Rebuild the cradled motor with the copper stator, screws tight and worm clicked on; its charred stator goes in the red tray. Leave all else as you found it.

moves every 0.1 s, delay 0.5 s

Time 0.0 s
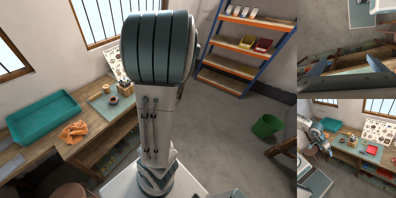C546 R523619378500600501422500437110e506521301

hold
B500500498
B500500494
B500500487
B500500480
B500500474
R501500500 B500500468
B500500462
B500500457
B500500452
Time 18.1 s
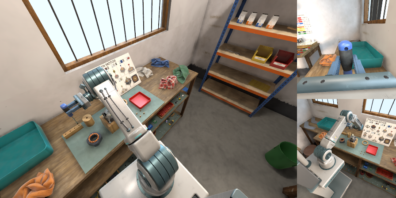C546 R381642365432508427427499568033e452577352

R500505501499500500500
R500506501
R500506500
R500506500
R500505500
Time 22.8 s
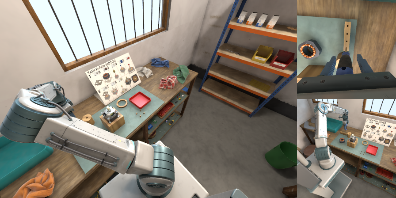C546 R382658367499600501418499557058e430565301

R501499501500499501500
R501499500500499501500
hold
hold
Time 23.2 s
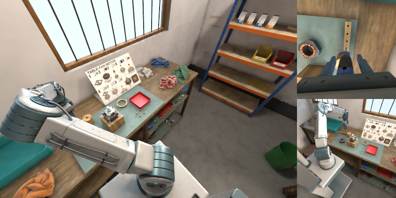C546 R382658367499600501417498555058e430565301

hold
R500500501500500500460
R500500501500500500460
R500500500500500500460
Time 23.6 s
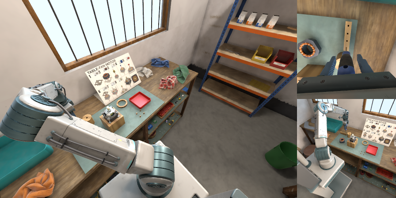C546 R383658367497600501416497554058e431564301

R500500500500500500469
hold
hold
hold
hold
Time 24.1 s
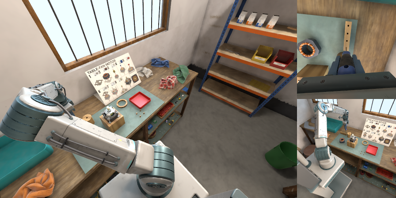C546 R383658367497600501416497554031e430564301

R500492500500505500500
R500482500500512499500
R500466500500522499500
R501454500500532499500
R507450499500538499500
R516454499499540499500e508486486
R530464498499541500500e512483483
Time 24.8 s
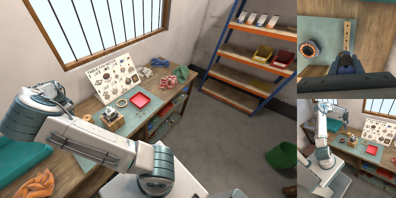C546 R383654367498600501421498561031e431563300

R543473498500541500500e516479481
R552478497500541500500e518479480
R556481497500541499500e518480480
R557483496500541499500e517483481
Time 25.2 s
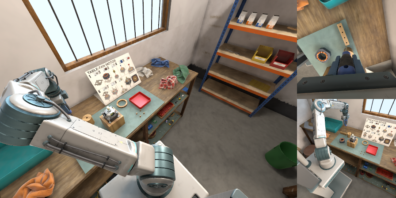C546 R386635367499600501463499593031e434557295

R557484497500540499500e515486482
R557485497500540499500e512489484
R553486497500539499500e509493486
R543492497500533500500e503499489
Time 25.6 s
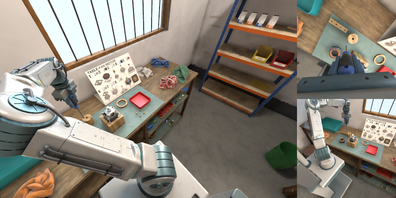C546 R410623365499600501532500595031e442548286

R531499498500527500500e497504493
R517507500500520499500e493507498
R507511501500513499500
R502510501500508499500
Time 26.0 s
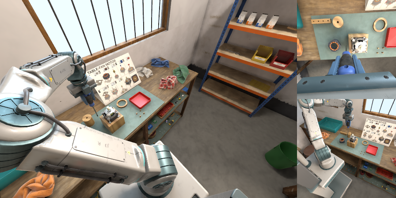C546 R431618364499600501576500565031e448543279

R500506500500505500500
R500503500
hold
hold
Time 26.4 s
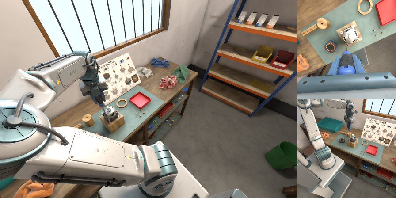C546 R440620364500600500592500539031e446545277

hold
R501503500
R502506499
R502508499
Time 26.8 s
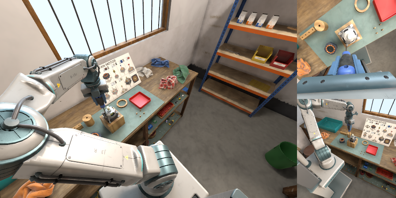C546 R440622364500600500594500534031e445546277

R501508500500496499500
R500505501500477499500
R500504500499457500500
R501504500499447500500
R501504500499445500500
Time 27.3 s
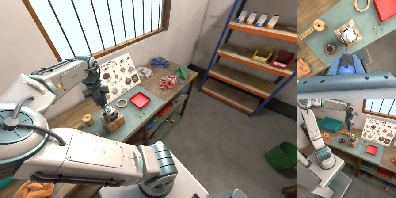C546 R441624364500600501594500535031e444546277

R500503500499444499500
R500503500499443499500
R501503500499444500500
R501503500500448500500
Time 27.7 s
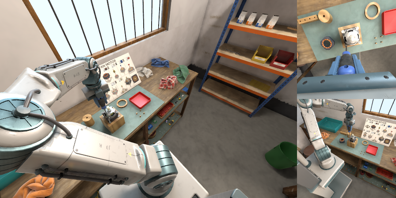C546 R440624364500600501563500577031e452539280

R500503500500467500500
R500503500
R500503500500498499500
hold
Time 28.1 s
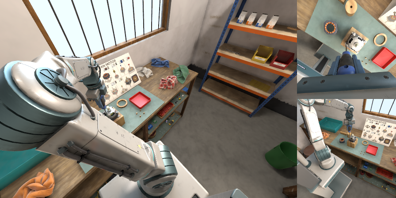C546 R440624364499600501486499599031e464531286

R501503500500496500500
R500503500500479500500e503498504
R500503500500460499500
R500503500500451499500
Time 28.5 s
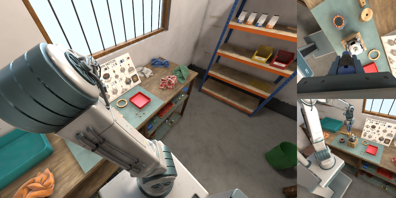C546 R440624364499600501458499591031e469529289

R501503500499449500500
R501503500499448500500
R500503500500448500500
R500503500500449499500
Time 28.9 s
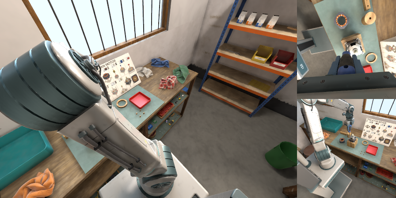C546 R440624364499600501426499567031e471528290

R500503500500449499500e505499505
R501503500500449500500
R501503500500449500500
R501503501500448500500
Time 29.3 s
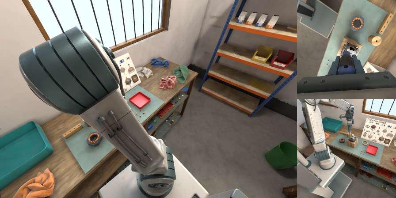C546 R440624364499600500400499505031e478525295

R500502501500448500500
R500502500500449500500
R500502500501449500500
R500502501501448500500e501500502
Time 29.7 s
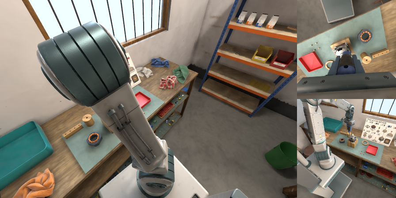C546 R440624364499600500424499435031e481525298

R500502501500448500500
R500502501500449500500
R500502501500449500500
R500502501500449501500
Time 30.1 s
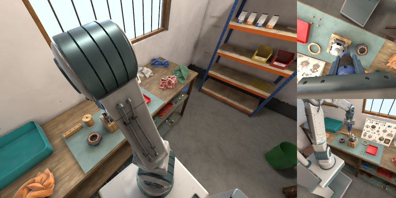C546 R440624364499600500490500400031e484524300

R500501501500452500500
R500498500501470500500
R500494500501492500500
R501494500500520501500
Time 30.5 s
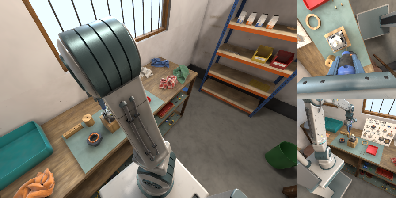C546 R440624364500600500562500422031e485524301

R501497500500542501500
R500499500500551500500
R500500500500552499500e493501496
R500500500500553500500
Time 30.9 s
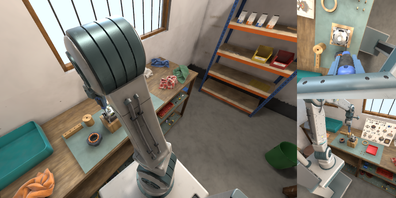C546 R441623364500600501590500456031e487524301

R499500500500553500500
R500500500500553500500
R500500500500553500500
R500500500500553500500
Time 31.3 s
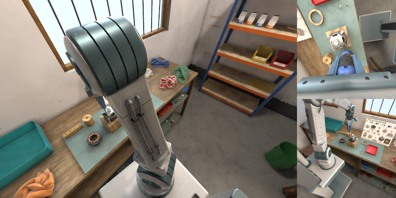C546 R441622364500600500540500409031e486524300

R500500500500553500500e492502494
R500499500500553500500
R499499499500552500500
R500500500500552500500
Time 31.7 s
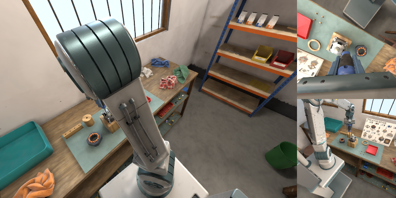C546 R441622364499600500453500412031e485524299

R500500501500553500500
R500500500500553500500
R500500500500553500500e488503492
R500500500500553500500
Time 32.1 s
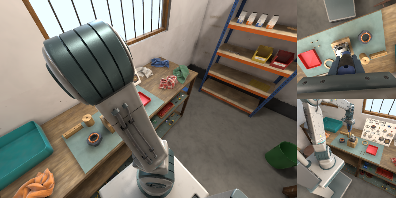C546 R441622364499600500407500462031e482524296

R500500500500553500500
R501500500500553500500
R501500501500553500500e482507488
R500500500500552500500
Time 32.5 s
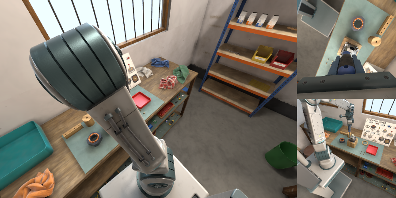C546 R440623364499600500408499540031e478525294

R499500500500552500500
R500499500500553500500
R501500500500549499500
R500504500500530499500
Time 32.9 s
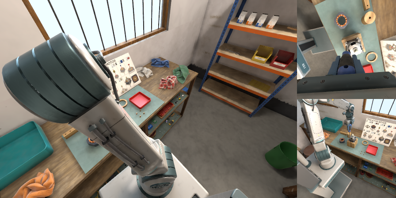C546 R441623364499600500465500594031e471528290

R500508500501511500500
hold
R501502500
hold
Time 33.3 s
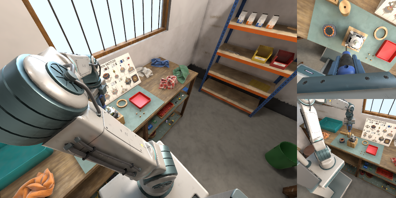C546 R441623364500600500541500591031e462533284

hold
R500502500500477499500
R499502500500455499500
R500502500499447500500e521489514
